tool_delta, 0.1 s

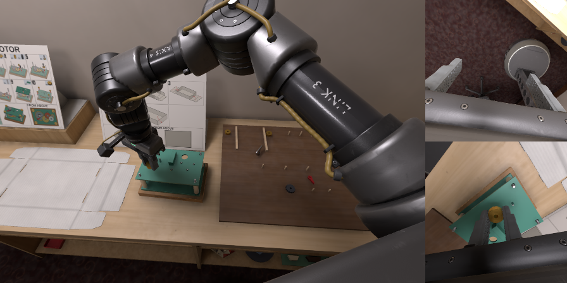R -181 487 349, 1 100 -1, -85 1 52, 22. L -510 341 23, 0 100 0, 96 0 29, 110. Base. Head -17 48. Camera 652, 0 75 67, 100 0 0

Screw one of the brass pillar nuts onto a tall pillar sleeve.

R520534511499500484478 L500500500500500500500 B500500500
